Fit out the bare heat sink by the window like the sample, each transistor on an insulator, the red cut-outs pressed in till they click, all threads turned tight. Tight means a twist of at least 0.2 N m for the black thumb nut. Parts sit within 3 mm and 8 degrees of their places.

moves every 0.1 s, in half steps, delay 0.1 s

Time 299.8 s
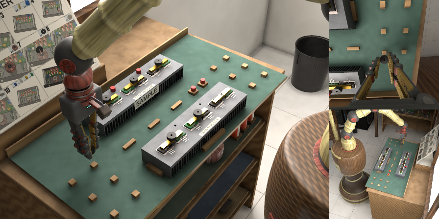C542 R450703443498600499447499415023e530565427

R596472552501420497500
R596474552502420499500
R599478554502420499500
R599482554502420499500
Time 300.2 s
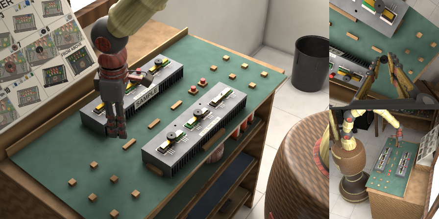C542 R469698454498600499500499400023e543557431

R599484554501420497500
R599486554501420497500
R599486554501420497500
R599488554502418499500
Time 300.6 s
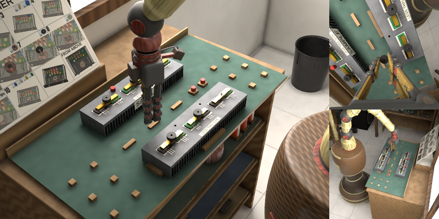C542 R488696465499600499553500415023e555551434

R599490554502418499500
R599492554502420499500
R599492555501420497500
R599494555501418497500
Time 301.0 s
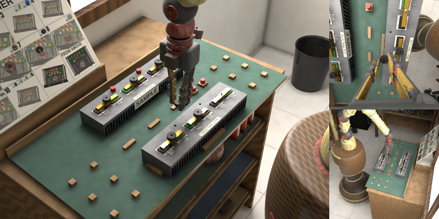C542 R508694476499600499590500457023e566547436

R599498554502418499500
R596502552502420499500
R588504549502428499500
R577506543501438497500
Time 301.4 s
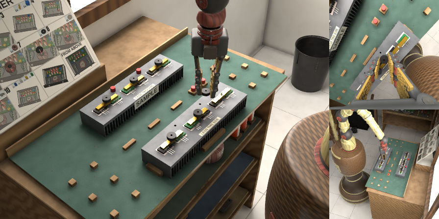C542 R527695487499600499599501511023e575546439

R555510530501456497500
R533512519502472499500
R516508509502486499500
hold
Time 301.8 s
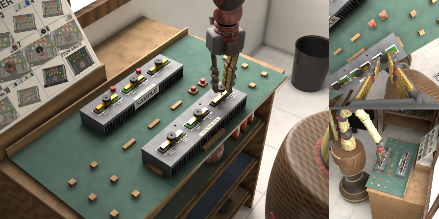C542 R535698492500600499594500533023e577547442

hold
hold
R502498499
R502500499502500499500
R501504497
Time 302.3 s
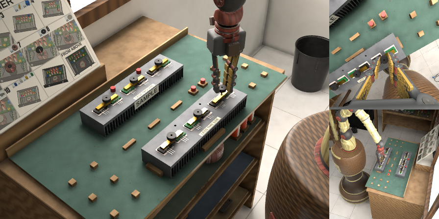C542 R535698492501600500594500533023e576547442

R501506497
R504506499
R504506499
R504506499
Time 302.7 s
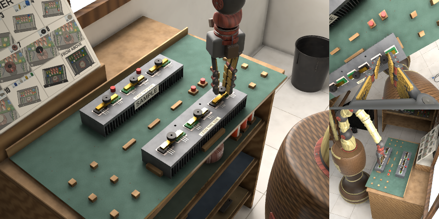C542 R535699492501600500594499534023e576547443

R502504499
R502500499
R502496499
hold
